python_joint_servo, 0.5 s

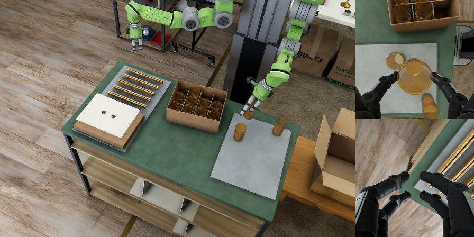R joints 66 -5 73 38 131 134 28, 268 -616 147, 0 0 -100, 81 59 0, 15, tips 19 -15 146, 18 15 147, -18 15 146, -18 -15 147. L joints 0 -30 96 49 84 -150 71, 459 115 233, 1 -34 -94, -100 -1 0, 126, tips 18 98 131, 18 -104 128, -18 -33 148, -18 34 148. Torso joints 775. Base. Camera 1588 208 1482, -56 -23 -79, -42 91 3
right.servo_j([1.151, -0.089, 1.270, 0.661, 2.278, 2.336, 0.496])
right.gripper.move(0.015)
right.move_thumb(0.019, -0.015, 0.146)
right.move_index(0.018, 0.015, 0.147)
right.move_middle(-0.018, 0.015, 0.146)
right.move_ring(-0.018, -0.015, 0.147)
left.servo_j([0.009, -0.518, 1.679, 0.857, 1.461, -2.626, 1.243])
left.gripper.move(0.126)
left.move_thumb(0.018, 0.098, 0.131)
left.move_index(0.018, -0.104, 0.128)
left.move_middle(-0.018, -0.033, 0.148)
left.move_ring(-0.018, 0.034, 0.148)
torso.move(0.775)
base.move(0.000, 0.000, 0.000)

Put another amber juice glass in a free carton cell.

right.move_index(0.018, 0.016, 0.147)
right.move_middle(-0.018, 0.016, 0.146)
left.servo_j([-0.324, -0.500, 1.661, 0.842, 1.433, -2.587, 1.226])
left.move_thumb(0.018, 0.098, 0.130)
left.move_middle(-0.018, -0.017, 0.145)
left.move_ring(-0.018, 0.019, 0.146)
